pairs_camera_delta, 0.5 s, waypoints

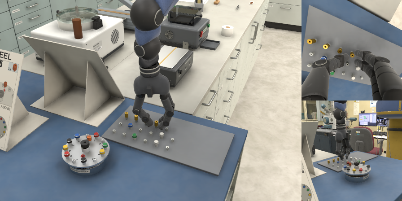R 16 67 1027, 10 84 53, 99 -1 -16, 15, tips 0 -19 176, 15 18 178, -15 18 178. Base. Camera 659, 0 -84 -55

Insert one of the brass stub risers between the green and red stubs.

rotation rx=+0.0 ry=-0.1 rz=+0.1 grip=-14 thumb thumb_x=+0 thumb_y=+5 thumb_z=+0 index index_x=+0 index_y=-5 index_z=+0 middle middle_x=+0 middle_y=-11 middle_z=+0 | base forward=+0 left=+0 turn_left=+0.0
